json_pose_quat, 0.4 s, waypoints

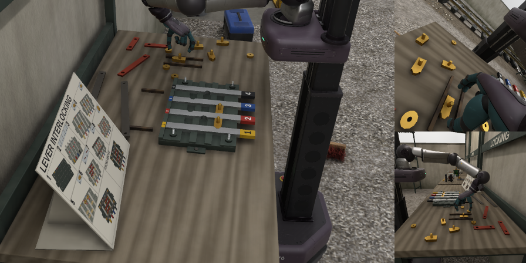R 463 -238 66, -1 0 -100, -99 15 1, 68, tips 15 5 125, 24 88 125, 6 88 125, -10 40 66, -21 39 59. Base. Camera 413 1509 951, -2 -80 -60, -100 -1 5
{"arm": {"position": [0.463, -0.238, 0.066], "rotation": [0.002, 0.653, -0.757, -0.002], "gripper": 0.068, "thumb": [0.015, 0.005, 0.125], "index": [0.024, 0.088, 0.125], "middle": [0.006, 0.088, 0.125], "ring": [-0.010, 0.040, 0.066], "little": [-0.021, 0.039, 0.059]}, "base": [0.000, 0.000, 0.000]}

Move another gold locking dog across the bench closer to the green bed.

{"arm": {"position": [0.464, -0.239, 0.060], "rotation": [0.000, 0.644, -0.765, 0.000], "gripper": 0.069, "index": [0.024, 0.089, 0.125], "ring": [-0.010, 0.040, 0.065]}, "base": [0.000, 0.000, 0.002]}
